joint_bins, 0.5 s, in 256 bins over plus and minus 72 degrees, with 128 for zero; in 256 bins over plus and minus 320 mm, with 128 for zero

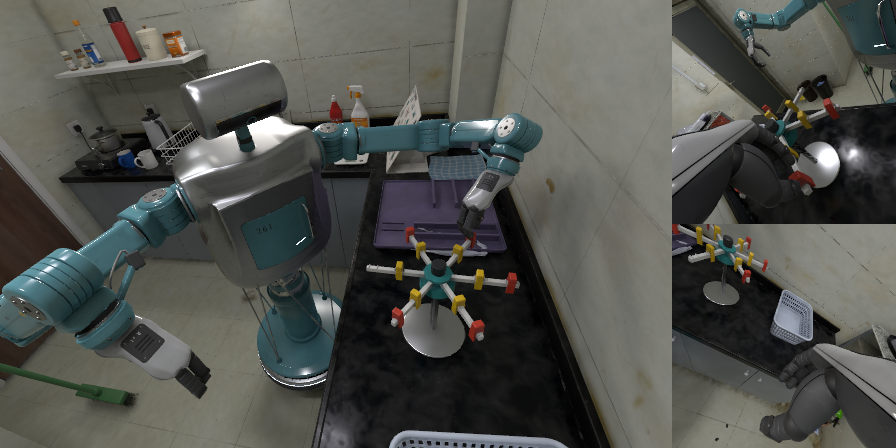R joints 101 61 -59 102 93 -97 13, 489 -309 313, -24 -9 -97, 84 47 -26, 52, tips 15 14 124, 21 80 125, 4 80 125. L joints 91 59 -59 77 114 -92 -58, 532 337 260, 0 -4 -100, -18 98 -4, 19, tips 14 -29 124, 24 -63 125, 7 -64 125. Torso joints 225. Base. Camera 857 -183 766, -69 36 -62, 55 82 -14

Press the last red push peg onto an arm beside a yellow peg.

128 128 128 128 128 128 128 138 128 128 128 128 128 128 128 128 128 136 135 130 124 130 119 129 57 128 128 128 128 127 128 128 127 128 128 128 128 128
